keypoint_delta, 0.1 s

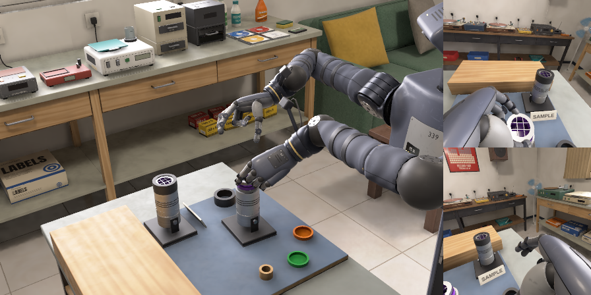R 20 599 1214, -30 73 -62, -95 -18 26, 86, tips 15 -3 125, 23 97 126, 6 97 125, -10 40 66, -21 39 59. L 35 641 1051, -44 76 49, 75 1 66, 29, tips 15 -16 124, 15 -75 125, 6 -45 62, -10 -43 56, -22 -42 51. Camera 814, -2 47 88, 100 5 0

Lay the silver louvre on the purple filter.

R500500499504501500496499502t500500500i500500500m500501500r500499500l500500500 L499501502489502488512502508t501483497i502517497m500500500r500500500l501501501
